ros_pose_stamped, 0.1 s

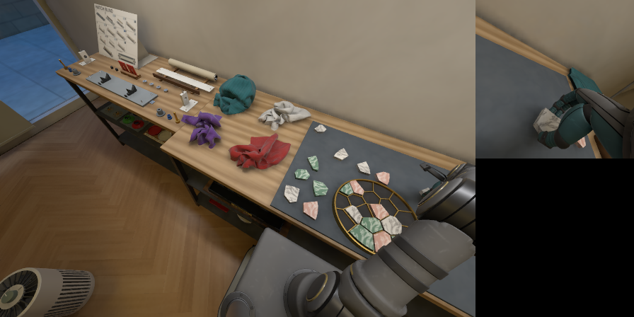R 570 -266 57, 0 0 -100, 73 -68 0, 35, tips 13 14 104, 18 60 105, 4 63 105. Base. Camera 2 195 635, 49 29 -82, 51 -86 0
pose: {position: {x: 0.5699, y: -0.2655, z: 0.0567}, orientation: {x: -0.916, y: -0.401, z: 0.000, w: 0.001}}
gripper: {position: 0.0350}
thumb: {thumb_x: 0.0127, thumb_y: 0.0139, thumb_z: 0.1044}
index: {index_x: 0.0180, index_y: 0.0602, index_z: 0.1052}
middle: {middle_x: 0.0038, middle_y: 0.0629, middle_z: 0.1052}
base: {forward: 0.0000, left: 0.0000, turn_left: 0.000}

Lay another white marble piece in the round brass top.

pose: {position: {x: 0.5334, y: -0.2277, z: 0.0745}, orientation: {x: -0.847, y: -0.532, z: 0.000, w: 0.001}}
gripper: {position: 0.0204}
thumb: {thumb_x: 0.0129, thumb_y: 0.0262, thumb_z: 0.1025}
index: {index_x: 0.0179, index_y: 0.0537, index_z: 0.1037}
middle: {middle_x: 0.0040, middle_y: 0.0571, middle_z: 0.1037}
base: {forward: 0.0000, left: 0.0001, turn_left: 0.000}
